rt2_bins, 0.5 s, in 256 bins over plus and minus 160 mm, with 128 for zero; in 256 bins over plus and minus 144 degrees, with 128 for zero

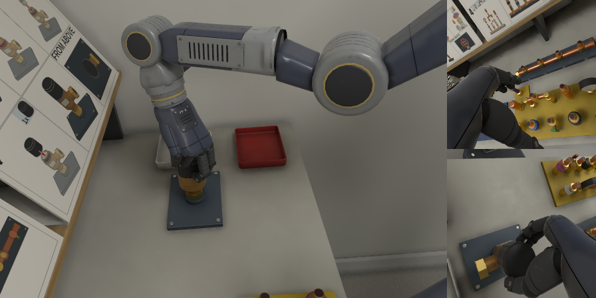R 485 -521 120, 13 -31 -94, -34 88 -34, 53, tips 16 12 125, 24 80 125, 5 79 125, -10 43 56, -22 42 51. L 425 -52 263, 0 0 -100, -100 0 0, 96, tips 15 12 123, 21 -106 124, 4 -106 125, -13 -107 122, -28 -104 102. Base. Camera 582 3 591, -23 -73 -65, -94 35 -6

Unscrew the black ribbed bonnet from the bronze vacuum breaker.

0 128 126 130 128 128 127 113 127 100 134 129 143 130 128 142 131 128 128 128 128 128 128 128 128 128 128 128 128 0 128 128 128 128 128 128 128 128 128 128 128 128 128 128 128 128 128 128
